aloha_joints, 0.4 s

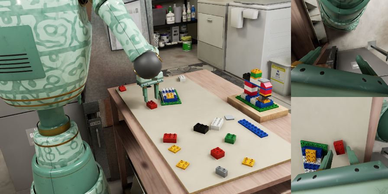R joints -29 30 9 119 62 -104 8, 212 -379 809, 1 0 -100, -53 85 -1, 43. L joints -1 3 -45 103 40 -121 86, 244 32 789, 0 0 -100, 0 100 0, 110. Torso joints 420. Base. Camera -903 -473 1321, 91 10 -41, 7 -99 -8
[-0.015, 0.047, -0.781, 1.795, 0.700, -2.110, 1.502, 1.00, -0.501, 0.518, 0.153, 2.075, 1.088, -1.816, 0.140, 0.39, 0.420, 0.000, 0.000, 0.000]

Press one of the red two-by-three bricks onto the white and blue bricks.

[-0.015, 0.047, -0.781, 1.794, 0.700, -2.110, 1.501, 1.00, -0.494, 0.515, 0.140, 2.053, 1.073, -1.799, 0.123, 0.39, 0.420, 0.000, 0.000, 0.000]
